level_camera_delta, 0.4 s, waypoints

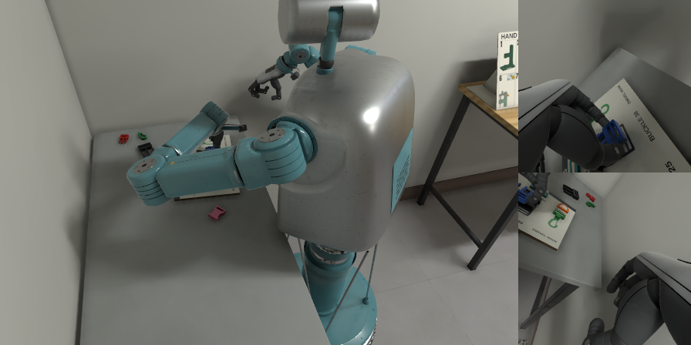R 39 748 1218, 0 100 0, -98 0 18, 26, tips 16 18 107, 16 75 107, 6 44 74. L -126 801 1000, -1 100 1, 24 1 -97, 15, tips 15 -27 124, 15 -69 125, 7 -45 63. Base. Camera 852, 1 67 74, 100 -2 0

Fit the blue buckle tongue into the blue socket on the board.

R500500500500500500499t500501500i500500500m500500500 L526509433499507499485t501484496i502517496m500500500 B500499500
